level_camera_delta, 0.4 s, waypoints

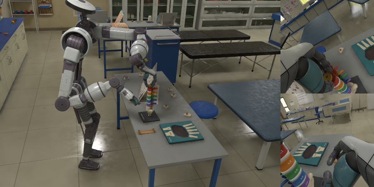R 20 1033 1818, 68 71 21, 29 1 -96, 7, tips 24 39 134, 27 78 136, 9 54 92. L 105 896 1871, 0 100 -1, -93 -1 -38, 21, tips 21 -36 153, 34 -78 154, 9 -77 155. Base. Camera 1210, 2 46 89, 100 -3 0

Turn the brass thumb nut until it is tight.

R500501500500500500501t500500500m500500500 L500501500500532500483t501491498i499504499m500505498 B500500500
